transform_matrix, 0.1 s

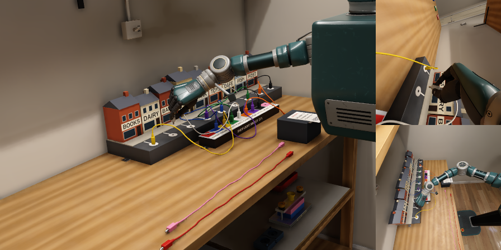R 715 -156 121, 62 10 -78, 9 98 19, 1, tips 16 35 124, 16 56 126, 7 45 63, -10 43 56, -22 42 50. Base. Camera -221 846 550, 62 -71 -32, -77 -64 -8
matrix: -0.779 0.086 0.622 0.715 0.185 0.978 0.096 -0.156 -0.600 0.190 -0.777 0.121; gripper: 0.001; thumb: 0.016 0.035 0.124; index: 0.016 0.056 0.126; middle: 0.007 0.045 0.063; ring: -0.010 0.043 0.056; little: -0.022 0.042 0.050
base: 0.000 0.000 0.000

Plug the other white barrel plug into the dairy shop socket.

matrix: -0.729 0.011 0.684 0.722 0.101 0.991 0.091 -0.161 -0.677 0.135 -0.723 0.098; gripper: 0.000; thumb: 0.017 0.048 0.120; index: 0.018 0.042 0.121; middle: 0.007 0.044 0.063; ring: -0.010 0.044 0.055
